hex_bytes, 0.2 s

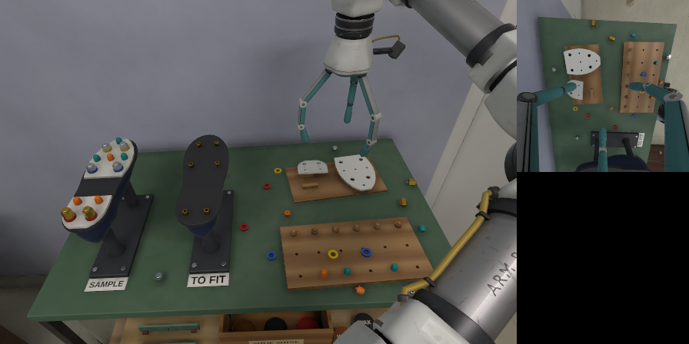R 141 392 532, 0 100 0, -45 -1 -89, 118, tips 0 -65 199, 57 32 199, -57 32 199. Base. Camera 590, -4 67 74, 100 6 0

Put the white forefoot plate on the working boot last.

84E7058CB8017F764D52C800800800800800800800800800800800800
